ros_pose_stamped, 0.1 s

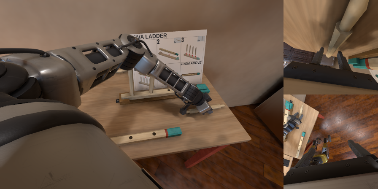R 358 -298 526, 0 0 -100, 0 -100 0, 110. L 580 15 21, 55 -45 -71, 63 78 0, 44. Base. Head 40 50. Camera 99 49 535, 49 41 -77, 64 -77 0
right_pose: {position: {x: 0.3580, y: -0.2984, z: 0.5257}, orientation: {x: -1.000, y: 0.000, z: 0.000, w: 0.000}}
right_gripper: {position: 0.1100}
left_pose: {position: {x: 0.5802, y: 0.0153, z: 0.0213}, orientation: {x: 0.308, y: 0.872, z: -0.129, w: 0.359}}
left_gripper: {position: 0.0441}
base: {forward: 0.0000, left: 0.0000, turn_left: 0.000}
head: {pan: 0.697, tilt: 0.871}

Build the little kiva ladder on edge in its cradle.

right_pose: {position: {x: 0.3578, y: -0.2983, z: 0.5257}, orientation: {x: -1.000, y: 0.000, z: 0.000, w: 0.000}}
left_pose: {position: {x: 0.5802, y: 0.0155, z: 0.0185}, orientation: {x: 0.308, y: 0.870, z: -0.128, w: 0.362}}
left_gripper: {position: 0.0064}
base: {forward: 0.0000, left: -0.0001, turn_left: 0.000}
head: {pan: 0.695, tilt: 0.870}
